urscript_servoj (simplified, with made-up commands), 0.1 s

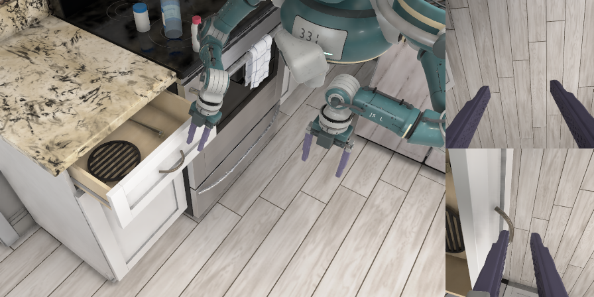R joints 4 40 -32 118 19 -94 39, 282 -254 134, 22 -20 -95, 0 98 -21, 28. L joints 64 39 -83 130 69 -95 89, 233 108 236, 0 -1 -100, 0 100 -1, 80. Torso joints 681. Camera 883 273 999, -54 -39 -75, -57 82 -1
right: servoj([0.0712, 0.7067, -0.5545, 2.0603, 0.3322, -1.6452, 0.6756])
right: rq_move(165)
left: servoj([1.1155, 0.6823, -1.4401, 2.2736, 1.1956, -1.6654, 1.5490])
left: rq_move(0)
set_torso([0.681])

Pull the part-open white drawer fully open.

right: servoj([0.0958, 0.6368, -0.6479, 1.8500, 0.1215, -1.4515, 0.6830])
left: servoj([1.0935, 0.9250, -1.4180, 2.3623, 1.2072, -1.6074, 1.4092])
